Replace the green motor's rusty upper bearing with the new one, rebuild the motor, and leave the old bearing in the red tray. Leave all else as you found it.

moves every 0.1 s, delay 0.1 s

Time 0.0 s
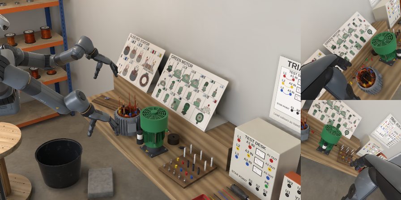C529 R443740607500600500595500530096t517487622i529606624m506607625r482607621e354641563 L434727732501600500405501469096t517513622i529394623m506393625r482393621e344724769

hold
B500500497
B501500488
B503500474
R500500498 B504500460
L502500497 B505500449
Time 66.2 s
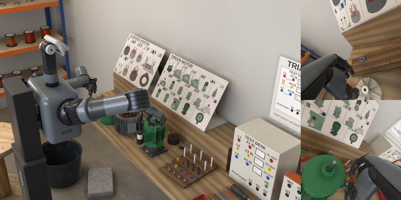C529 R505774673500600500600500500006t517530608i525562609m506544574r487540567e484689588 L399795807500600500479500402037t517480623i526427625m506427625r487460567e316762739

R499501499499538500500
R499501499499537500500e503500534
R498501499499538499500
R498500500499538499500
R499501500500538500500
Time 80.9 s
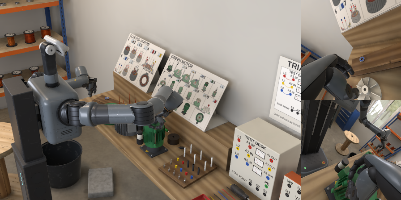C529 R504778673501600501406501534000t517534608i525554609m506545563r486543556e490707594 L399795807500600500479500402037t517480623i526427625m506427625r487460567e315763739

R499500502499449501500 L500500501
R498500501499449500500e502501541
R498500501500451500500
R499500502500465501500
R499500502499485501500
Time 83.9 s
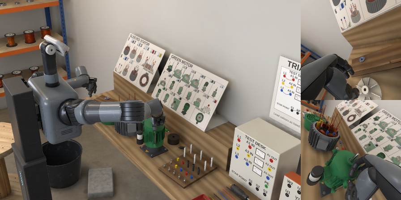C529 R505779674500600499538501592004t517531607i525561609m506544574r487540567e479694571 L399795807500600500479500402037t517480623i526427625m506427625r487460567e316762739

R501500500500540499500
R501500500500547500500
R501500499501551499500
R500500499500550499500
R499500499499551500500e517503540
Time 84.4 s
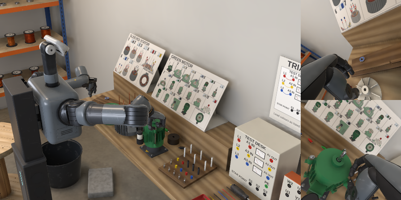C529 R505779673500600501594500533004t517531608i525561609m506544574r487540567e484700578 L399795807500600500479500402037t517480623i526427625m506427625r487460567e316762739

R499500499499551500500
R499500499499551499500e512502547
R499500499498549500500
R499499499498532500500
hold
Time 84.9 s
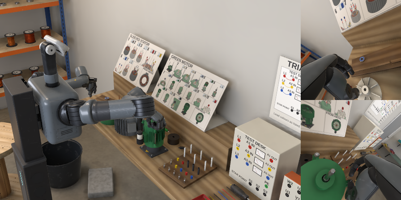C529 R505779673500600501589500455004t517532608i525561609m506544574r487540567e490701596 L399795807500600500479500402037t517480623i526427625m506427625r487460567e315763739

hold
R500500499500501500500
hold
hold
R500500500500499500500t500502500i500497500
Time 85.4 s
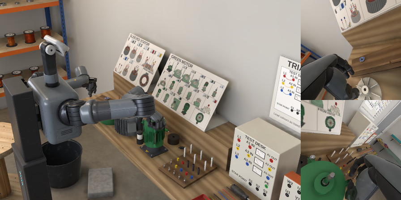C529 R505779672500600500587500450004t517532608i525561609m506544574r487540567e490702599 L399795807500600500479500402037t517480623i526427625m506427625r487460567e316763739

R500500500500498500500t500504500i499495500
Rt500504500i499495500
R500500499500498501500t500499500i499495500
Ri499495500
R501500500500499500500i499495500
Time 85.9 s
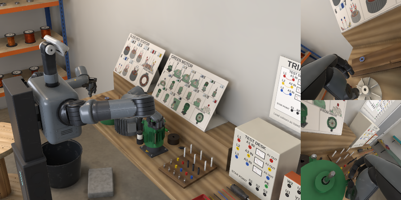C529 R505779672500600500588500453000t517533608i525554609m506544574r487540567e490702598 L399795807500600500479500402037t517480623i526427625m506427625r487460567e316763739

R500500500500498500500t501505498i500497497r500500499
R499500500500494500500m500500498r500500497
R500501501500478500500t501507498i500497497m500500497 L500500500
R501501501500460500500i500495498r500500497e493493468
R502500501501451500500t501506498m500500497r500500497
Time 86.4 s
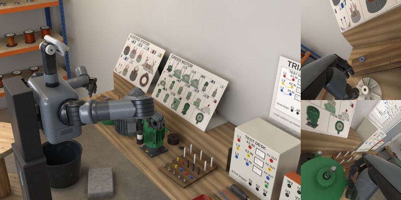C529 R505779673500600500599500483000t517534607i525554609m506544572r487540564e489700591 L399795807500600500479500402037t517480623i526427625m506427625r487460567e316763739

R502501501501450500500t501507498i499494497m500500497r500500497
R502501502500449500500t502508497i500493496m500500497r500500497 L500500500
R502501502500449500500t502509497m500500497r500500497e484495465
R501501502501449501500i499493495m500500497r500501498
R501501502501450501500t502510496i499492495
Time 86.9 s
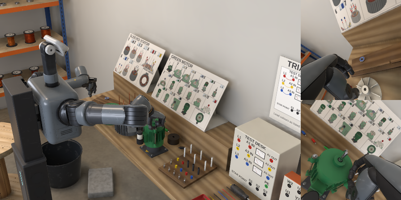C529 R505778673500600499572501570000t516534608i525554609m506544567r487540559e481698572 L399795807500600500479500402037t517480623i526427625m506427625r487460567e316762739

R502501502501458500500m500501498r500501499e493486495
R502501501500466500500t502511495i499491494r500501499
R502501501500471500500i499490494m500501498
R503501501500472500500t503512495i499490493r500501499
R503501502500473500500e505500509
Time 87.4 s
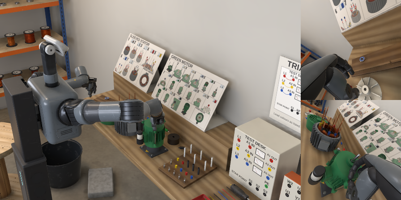C529 R504778674500600500520500598000t516534608i525554609m506545565r487542558e479692572 L399795807500600500479500402037t517480623i526427625m506427625r487460567e315763739

R502501502500473500500e508513506
R502501502500472501500e509521504 L502500500
R501501502500465501500e513528511
R500501502500455501500
R500501502501450502500
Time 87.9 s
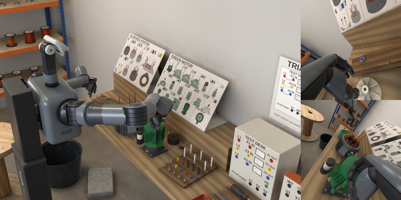C529 R504778674501600499455501589000t517534608i525554609m506545564r486542558e485702578 L399795807500600500479500402037t517480623i526427625m506427625r487460567e316762739

R500501502501448502500
R499500502500449501500e514516542
R499500502500450500500
R499500502500448500500e508511544
R499500502500448501500e504503544 L500500501
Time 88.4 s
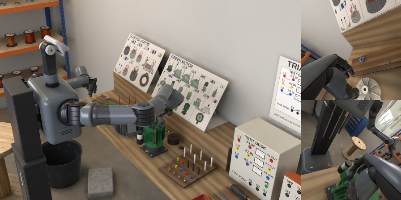C529 R504778673501600500401501516000t517534608i525554609m506545564r486542558e491710598 L399795807500600500479500402037t517480623i526427625m506427625r487460567e316763739

R499500502500448501500
R499500501500450500500e500501533
R499500502500466500500
R499500502499485500500
hold
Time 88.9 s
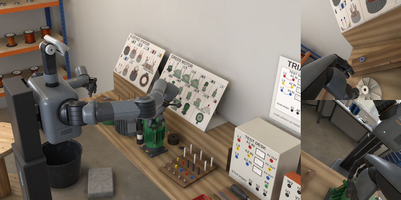C529 R504778673500600500414500450000t517534608i525555610m506545564r486542558e491710611 L399795807500600500479500402037t517480623i526427625m506427625r487460567e316762739

hold
R499500503500501500500t501510496i499490494m500500499r500500499
R499500503500502500500t501504498i500496497
Rt500499500i500501500m500500501r500500501
R499501503500502500500m500500501r500500501
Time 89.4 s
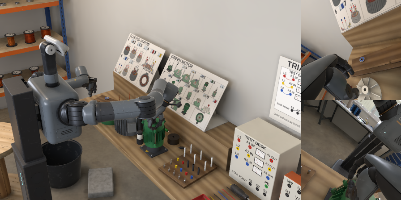C529 R504778673500600500413500451000t518535608i525555610m506545564r486542557e491710611 L399795807500600500479500402037t517480623i526427625m506427625r487460567e316762739

Rt500497500i500502500
R500500501500505500500t500496500i500502500
R500500500500522500500t500496500i500504500
R501500500500540500500t500498500i500504500e500496476
R502500500500550500500t500500501i500504500m500499502r500499502 L501500499
